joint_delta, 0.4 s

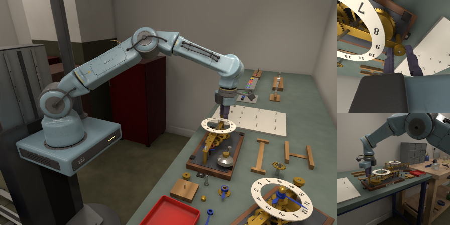R joints -42 56 -36 62 8 83 129, 652 281 92, 1 0 -100, -57 82 -1, 23. Torso joints 532. Base. Camera 781 -530 461, -39 83 -41, 91 42 0

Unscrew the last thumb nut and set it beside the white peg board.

R520497547483457496351477 B500500500
